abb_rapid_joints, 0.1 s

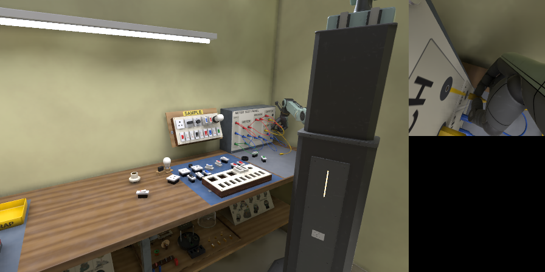R joints -41 44 58 2 -78 75, 618 540 122, -28 57 -77, 82 -28 -50, 0, tips 21 43 129, 25 66 132, 8 54 76, -13 52 68. Torso joints 672. Base. Camera -1075 -130 551, 75 61 -26, 63 -77 0
MoveAbsJ [-41.1,44.0,57.8,2.2,-78.4,74.6], vmax, fine, tool0;
g_MoveTo 0.0;
Set_thumb [21.2,42.8,128.6];
Set_index [24.5,65.8,131.9];
Set_middle [8.2,53.6,76.3];
Set_ring [-13.4,51.7,67.9];
Set_torso [672.2];
Set_base [0.0,0.0,0.0];

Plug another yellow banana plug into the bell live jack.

MoveAbsJ [-41.5,45.5,55.3,2.0,-77.2,75.1], vmax, fine, tool0;
g_MoveTo 0.4;
Set_thumb [26.8,67.1,113.3];
Set_index [30.3,42.2,114.6];
Set_middle [8.1,53.6,76.7];
Set_ring [-13.4,51.2,68.1];
Set_base [-0.1,0.0,0.0];
